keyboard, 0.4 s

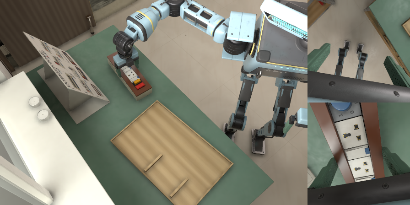R -178 1139 895, -2 100 1, 84 1 55, 89. L 488 944 441, 0 100 0, -97 0 23, 110. Base. Camera 1204, -4 85 52, 100 4 0

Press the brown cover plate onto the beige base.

R> a1 r6 w1 x10
